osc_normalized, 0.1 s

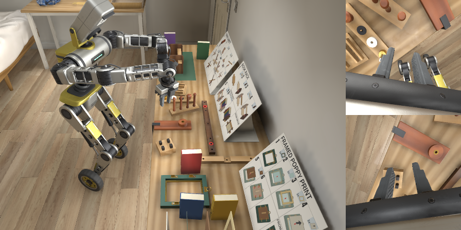R 574 -96 220, -14 5 -99, 44 90 -1, 34. L 481 99 192, 11 -10 -99, -43 -90 4, 34. Base. Camera 1055 -1089 1068, -31 70 -65, 91 40 0

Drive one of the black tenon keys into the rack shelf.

[0.000, 0.000, 0.000, 0.000, 0.000, 0.000, 0.39, 0.000, 0.000, 0.000, 0.000, 0.000, 0.000, 0.38, 0.184, -0.002, -0.096]
